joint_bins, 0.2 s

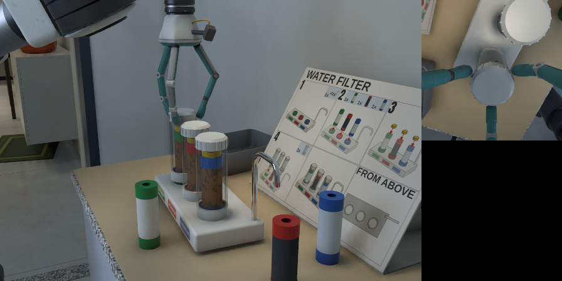R joints 123 53 -94 123 113 -96 -104, 492 -189 188, 0 0 -100, -100 7 0, 60, tips 0 -36 199, 32 19 200, -32 18 199. Torso joints 265. Base. Camera 235 -1075 409, 32 90 -29, 94 -34 -1

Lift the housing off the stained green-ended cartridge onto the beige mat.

134 128 122 128 130 132 215 92 128 127 129 129 128 128 128 128 128 128 128 128 128
